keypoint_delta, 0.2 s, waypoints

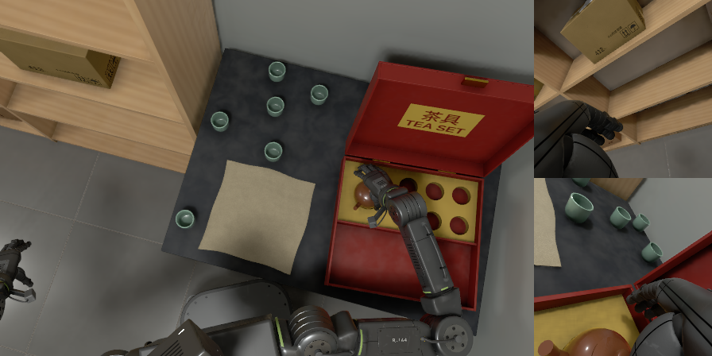R 280 1212 255, 1 100 0, -42 1 91, 81, tips 13 -17 100, 18 96 101, 3 96 102, -11 96 99, -23 94 81. L -587 1134 51, 0 100 0, 21 0 -98, 81, tips 13 10 103, 18 -89 104, 3 -90 105, -11 -90 102, -24 -88 86. Base. Camera 1293, 0 97 23, 100 0 0

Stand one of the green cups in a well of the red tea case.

R446477524511500506488500494t500499500i500500500m500500500r500500500l500500501 L500500500 B500500500
